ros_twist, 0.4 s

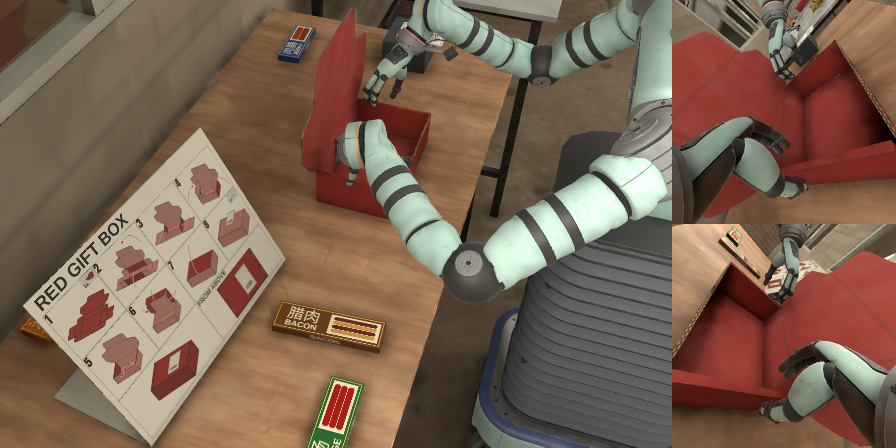R 572 -114 101, 16 5 -99, 54 83 13, 44, tips 13 11 104, 18 68 105, 4 67 105. L 572 133 102, 17 -7 -98, -51 85 -14, 44, tips 12 -11 105, 18 -68 106, 3 -68 105. Base. Camera 249 1127 1033, 23 -66 -72, -94 -33 0

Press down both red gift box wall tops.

right_twist: {linear: {x: -0.009, y: 0.001, z: 0.019}, angular: {x: 0.03, y: 0.12, z: -0.67}}
right_gripper: {position: 0.045}
right_thumb: {thumb_x: 0.000, thumb_y: 0.000, thumb_z: 0.000}
right_index: {index_x: 0.000, index_y: 0.000, index_z: 0.000}
right_middle: {middle_x: 0.000, middle_y: 0.000, middle_z: 0.000}
left_twist: {linear: {x: -0.010, y: 0.002, z: 0.017}, angular: {x: 0.00, y: 0.14, z: 0.68}}
left_gripper: {position: 0.044}
left_thumb: {thumb_x: 0.000, thumb_y: 0.000, thumb_z: 0.000}
left_index: {index_x: 0.000, index_y: 0.000, index_z: 0.000}
left_middle: {middle_x: 0.000, middle_y: 0.000, middle_z: 0.000}
cmd_vel: {linear: {x: 0.000, y: 0.000}, angular: {z: 0.000}}
